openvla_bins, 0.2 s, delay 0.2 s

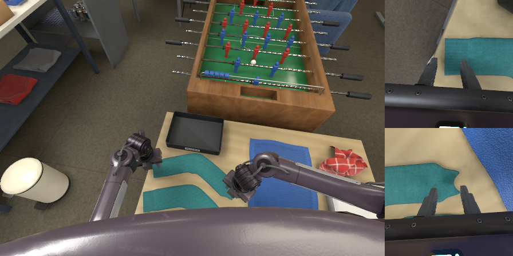R 165 257 752, -3 50 87, 70 63 -33, 40. L -173 167 808, 5 52 85, 99 -16 4, 40. Base. Camera 816, 0 -53 -85

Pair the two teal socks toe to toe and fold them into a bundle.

128 132 134 128 128 128 92 128 132 134 128 128 128 92 128 128 128
